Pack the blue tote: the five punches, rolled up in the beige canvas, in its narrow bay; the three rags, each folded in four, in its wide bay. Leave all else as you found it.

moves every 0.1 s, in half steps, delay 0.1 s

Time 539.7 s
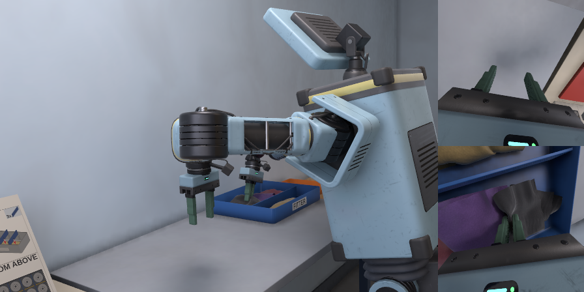C508 R522630725480594472440466427009e596563699 L483598556500600500440500420060e490532481

hold
R495476494506500498500
R491452489511500494500
R490440487509500493500
R492444483509500493500
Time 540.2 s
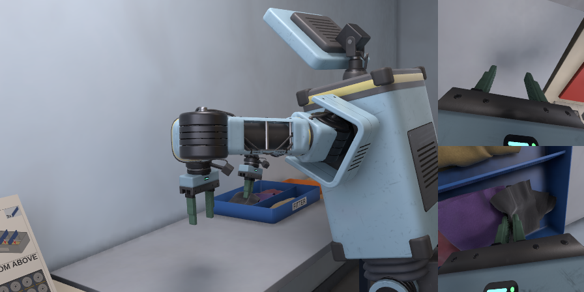C508 R521625724482595476440470426009e598560700 L483598556500600500440500420060e490532481

R489440483509500493500
R490438485511500491500
R491432482509500493500
R492426481508498494500
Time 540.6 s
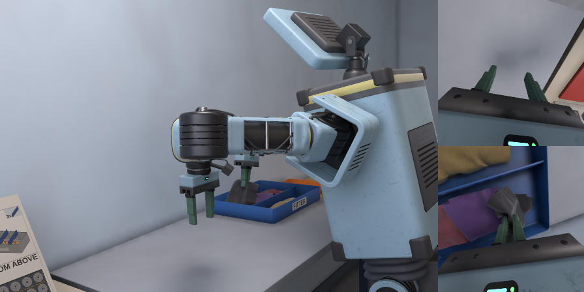C508 R519612721487598484438479424009e597553702 L483598556500600500440500420060e490532481

R494418482508500494500
R494414482508500494500
R494412479508500494500
R494414477508500494500
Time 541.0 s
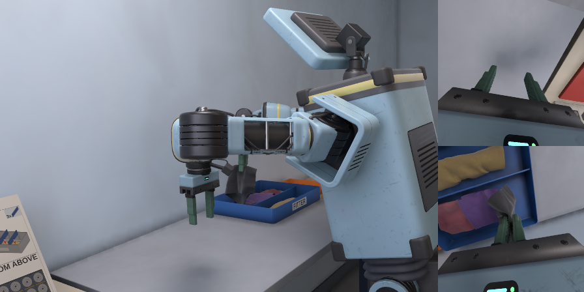C508 R517594717492599490437487423009e596543702 L483598556500600500440500420060e490532481

R494424477509500493500
R493434475509500493500
R493452472508500494500
R492468468508500494500
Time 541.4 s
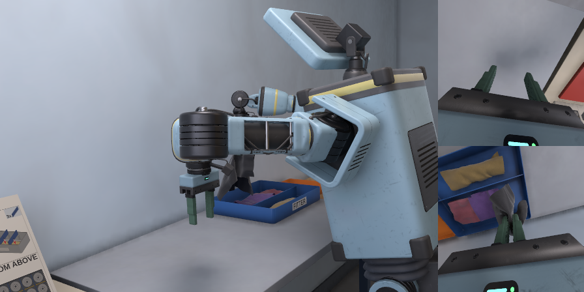C508 R516577711497600497437496423009e592534700 L483598556500600500440500420060e490532481

R489486460
R487496451
R483500440
R480502426
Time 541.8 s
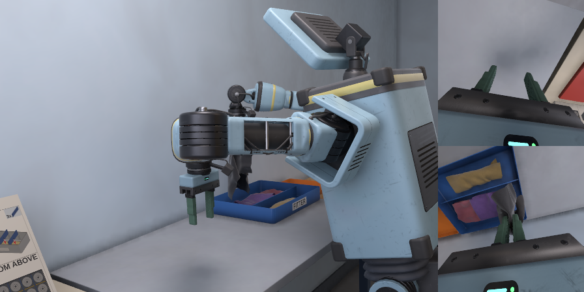C508 R514573703500600500437500423009e589532698 L483598556500600500440500420060e490532481

R478502418
R476502412
R477502406
R476504399
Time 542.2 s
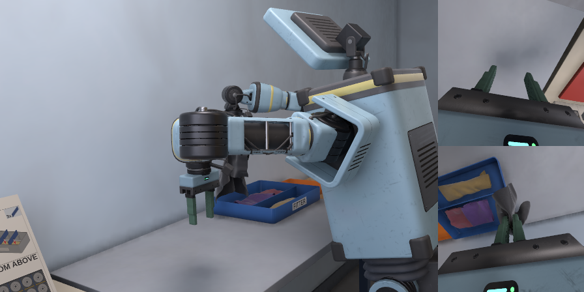C508 R509574686500600500437500423009e584532694 L483598556500600500440500420060e490532481

R475504397
R474504396
R475506395
R478506398e461494454
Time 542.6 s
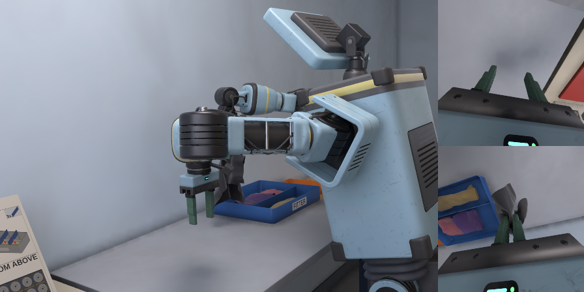C508 R504574663500600500437500423009e576532686 L483598556500600500440500420060e490532481

R480506401
R481506405
R483508411
R487508419
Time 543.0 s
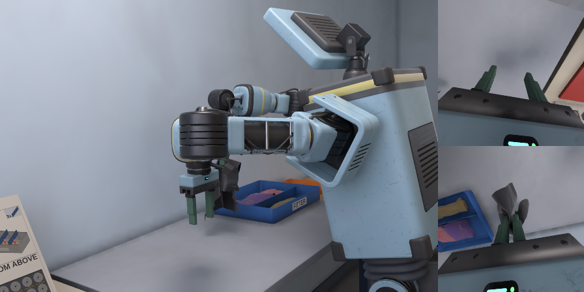C508 R499576641500600500437500423009e567531676 L483598556500600500440500420060e490532481

R491510431
R493514439 L501500502500500500497
R496534447 L504502505
R500556452 L505502509
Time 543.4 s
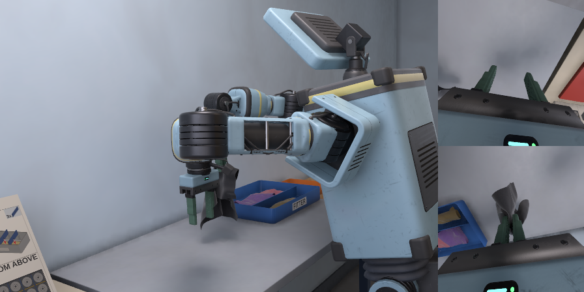C508 R497578626500600500437500423009e561532666 L483598556500600500440500420057e490532481

R502578460 L508504514
R502586473498500501500 L513508520500500500495
R507582492494500505500 L515510526
R511568511491500507500 L519512531
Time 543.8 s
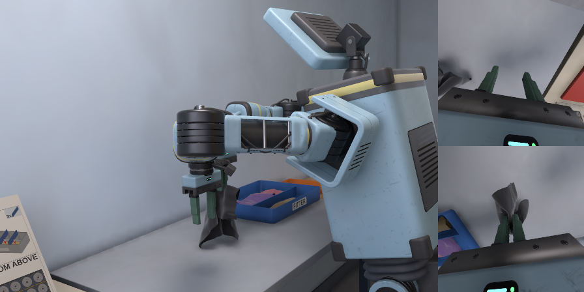C508 R497594617500600500437500423009e559540662 L485599559500600500440500420052e488531484

R521560530489500509500 L523514535
R528556539489500509500 L525514539501500502496
R532554541489500509500 L528516542
R532550541489500506500 L529516543502500499497e479488555
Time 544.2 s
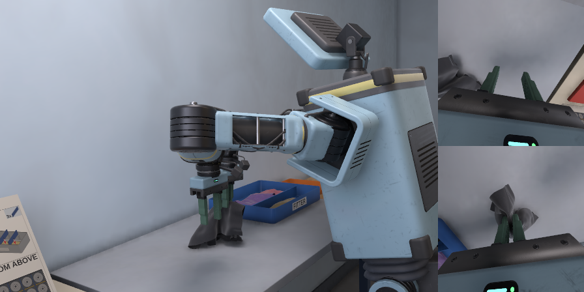C508 R501608622494600493437490423009e565549673 L489602567500600500440499420048e484530492

R529548540491500505500 L527518545
R528546539492500506500 L527518545
R528542539492500506500 L527516545
R531542539492500506500 L527516540
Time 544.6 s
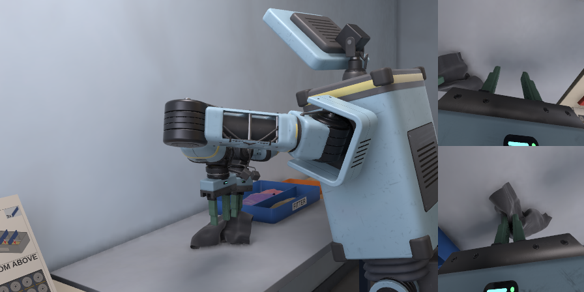C508 R507619631489598486438482424009e575557684 L495606576500600500440500420045e480528505

R532542541492500506500 L517510525
R531540542492500506500 L506504508500500500497
R531536542492500506500 L500500500
R531530539492500503500
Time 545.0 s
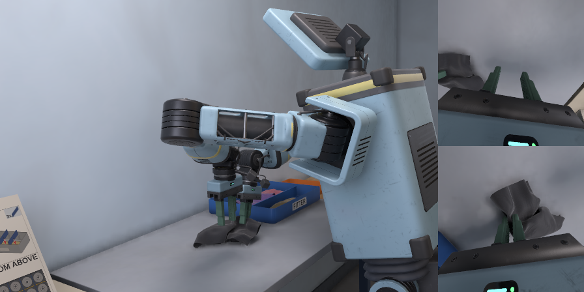C508 R514628640484597480439474425009e586563693 L499608582500600500440500420042e478528513

R520518525
R506506508498500501500
R500500500
hold
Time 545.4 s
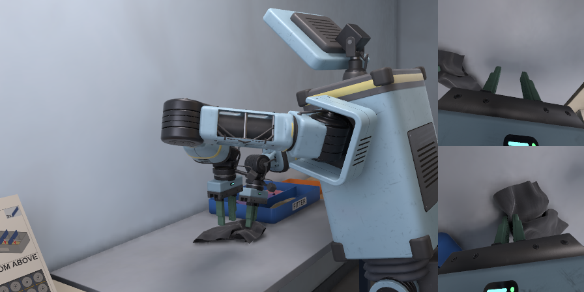C508 R519632645482596476439470426009e593565697 L499608582500600500440500420042e478528513

hold
hold
hold
hold
R500500500500500500510
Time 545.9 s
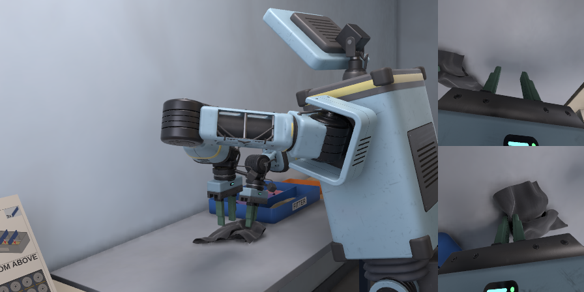C508 R519632645482595476439470426009e593565697 L499608582500600500440500420042e478528513

R500500503
R501500504 L501500502
R504500505 L501500504
R505498506500500500513 L503500508
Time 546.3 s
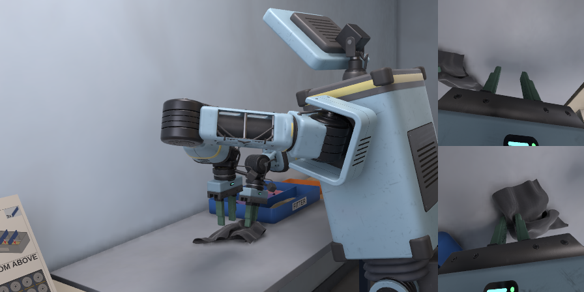C508 R519632646482595476439470426019e593565697 L499608582500600500440500420042e478528513

R505498506 L505502509
R505496509 L505502509500502500500
R506486511503500498500 L505502509
R509472511505500496504 L506502511
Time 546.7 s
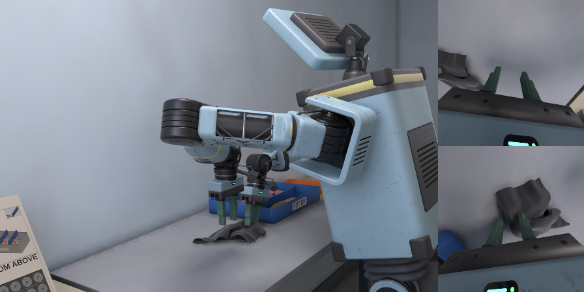C508 R520631648482596477439471426032e595565698 L500609584500600500439500420042e477528515

R510458513505500496500 L507502512
R514450517506500495500 L508502514
R523446525508500494500 L508502517e500494523
R535446531509500493503 L509504518e500494526
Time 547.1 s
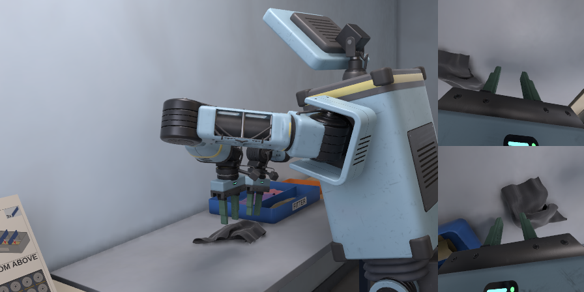C508 R523622651485597481439476425036e596559700 L501609587500600500439500420042e477528519

R545444541511500491500 L512506521e498498527
R555448543510500490500 L514510524e498504532
R551450539509500493500 L515512532502502499500e498504540
R544460529509500493500 L518516539
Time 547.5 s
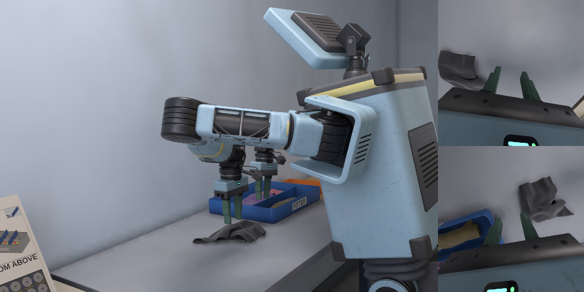C508 R533609659491599488437485424039e602550704 L504610592500600500439500421042e477528525

R533472520512498496500 L523522545499502498500
R524478511512498503500 L526522553
R522486505515498506500e515478506 L529528559
R521486504515498506500 L531532562
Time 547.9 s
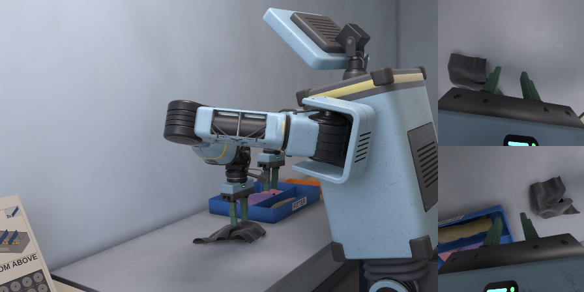C508 R540604663491600497438492422039e608545707 L509615602500600499438500421042e477530538

R520486500513498507500 L534534565501502502500
R520490497512498506500 L535536570
R519492495512498506500 L535536574502502499500
R517494492512498506500 L535534570
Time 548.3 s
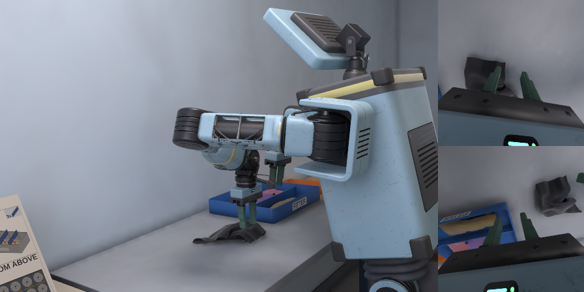C508 R544601663487599507439498421039e610542708 L516623617500600500437499422042e480536555

R511498494508500504500 L522522544
Le509500518
L500500500
hold
